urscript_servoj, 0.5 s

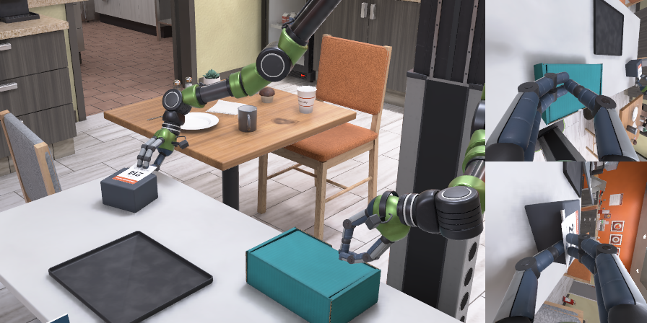R joints 64 30 41 32 -67 -88, 493 -659 81, 92 20 -34, 34 7 94, 0, tips 0 -7 145, 12 8 146, -12 8 146. L joints 10 26 62 76 -96 66, 658 128 180, 27 -58 -77, -23 -81 54, 0, tips 0 5 144, 12 -4 146, -12 -3 146. Torso joints 758. Base. Camera 1567 642 825, -69 -60 -40, -65 76 -1
servoj([1.1224, 0.5160, 0.7206, 0.5595, -1.1657, -1.5424]) # right
rq_move(255) # right
set_thumb([0.000, -0.007, 0.145]) # right
set_index([0.012, 0.008, 0.146]) # right
set_middle([-0.012, 0.008, 0.146]) # right
servoj([0.1796, 0.4571, 1.0886, 1.3226, -1.6819, 1.1469]) # left
rq_move(255) # left
set_thumb([0.000, 0.005, 0.144]) # left
set_index([0.012, -0.004, 0.146]) # left
set_middle([-0.012, -0.003, 0.146]) # left
set_torso([0.758])
set_base([0.000, 0.000, 0.0000])

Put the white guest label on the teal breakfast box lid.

servoj([1.1628, 0.4082, 1.0961, 0.5196, -1.4161, -1.4346]) # right
set_thumb([0.000, -0.001, 0.142]) # right
set_index([0.012, 0.002, 0.144]) # right
set_middle([-0.012, 0.001, 0.144]) # right
servoj([0.1795, 0.4580, 1.0868, 1.3224, -1.6817, 1.1465]) # left
set_thumb([0.000, 0.004, 0.143]) # left
set_index([0.012, -0.004, 0.145]) # left
set_middle([-0.012, -0.001, 0.145]) # left
set_base([0.000, 0.000, -0.0002])
